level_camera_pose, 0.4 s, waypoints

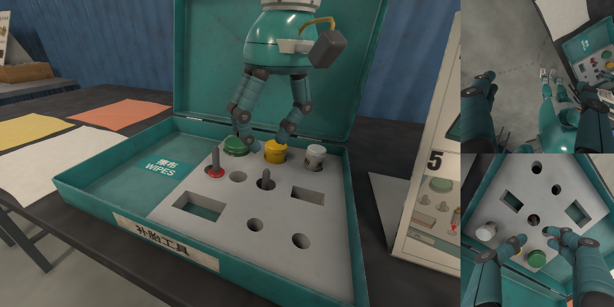R 54 126 252, -5 100 0, -93 -5 -36, 32, tips 0 -25 145, 12 24 146, -12 24 147. L -390 -242 100, 0 100 0, 85 0 52, 126, tips 0 75 145, 12 -74 147, -12 -74 147. Base. Head -31 32. Camera 242, 0 52 85, 100 0 0
R513531313495600500407495464032t500500500i500500500m500500500 L403439275500600500585500552126t500500500i500500500m500500500 B500500500 E500500

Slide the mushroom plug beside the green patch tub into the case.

R495530320499600500407499463032i500499500 L403440275 E501500
